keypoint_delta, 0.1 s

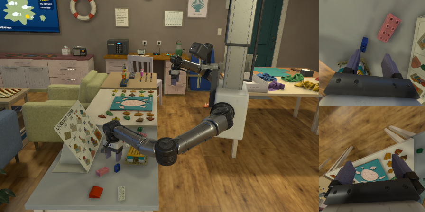R 138 540 1958, 0 100 0, -25 0 -97, 94. L -228 753 1186, 0 100 1, -89 0 46, 56. Base. Camera 832, 1 36 93, 100 -2 0

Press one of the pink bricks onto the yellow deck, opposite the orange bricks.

L464510477509499503486500495 B500500500
